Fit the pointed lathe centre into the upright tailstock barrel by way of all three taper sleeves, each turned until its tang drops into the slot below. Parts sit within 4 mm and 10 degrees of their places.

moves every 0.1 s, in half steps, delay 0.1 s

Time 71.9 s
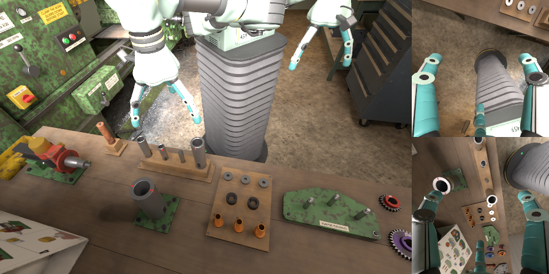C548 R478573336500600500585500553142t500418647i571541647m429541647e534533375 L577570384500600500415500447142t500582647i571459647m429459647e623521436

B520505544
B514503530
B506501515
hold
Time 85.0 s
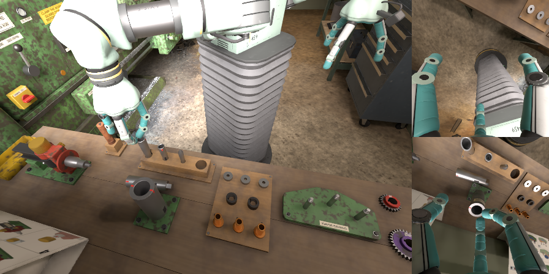C548 R446585331499600492595499470048t500428647i510506647m490506647e512526359 L591570384500600500421500439142t500582647i571459647m429459647e632522441

R484518518493450501500
R484518518493450501500
R484520518492450499500
R484520518492450499500
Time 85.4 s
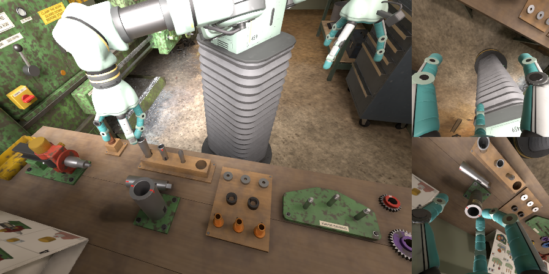C548 R443588333502599488600498499048t500428647i510506647m490506647e508521360 L591570384500600500421500439142t500582647i571459647m429459647e632522441

R484520518493450498500
R484520518493450498500
R484522518493450498500
R483524520492450496500
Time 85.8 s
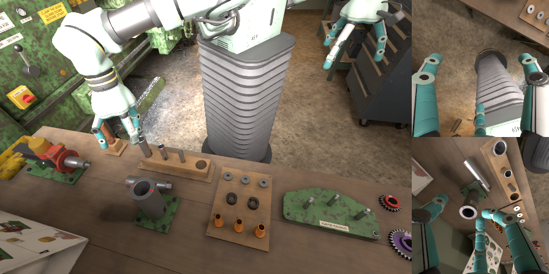C548 R440592335507599485596497527048t500428647i510506647m490506647e501517362 L591570384500600500421500439142t500582647i571459647m429459647e632522441

R484524518493450495500
R484524518493450495500
R484526518495450497500e441484513
R483526517495450497500
